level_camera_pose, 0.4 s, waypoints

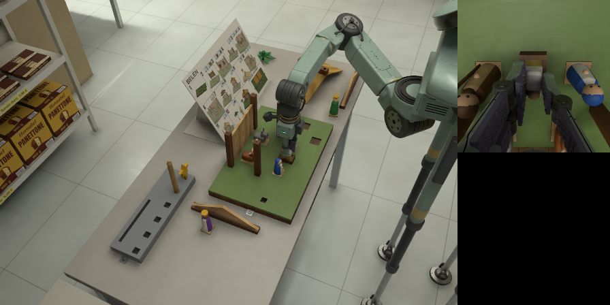R 128 1059 955, 0 100 0, -44 0 -90, 17. Base. Camera 1142, -5 74 67, 100 7 0
R532765489500600500456500410017 B500500500

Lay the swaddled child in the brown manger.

R532766489500600501457501410000
